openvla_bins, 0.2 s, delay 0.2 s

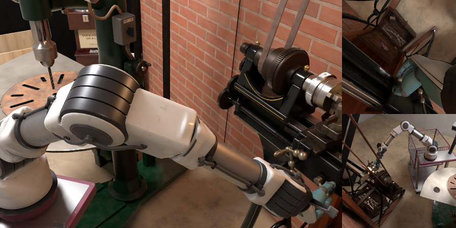R 374 189 823, 77 -31 55, -4 84 54, 30, tips 15 24 124, 21 69 126, 4 70 126, -12 70 121. Camera 1568, 0 -83 -56

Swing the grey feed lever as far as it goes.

127 122 125 128 128 128 60 128 128 128 128 128 128 128 127 127 128 128 128
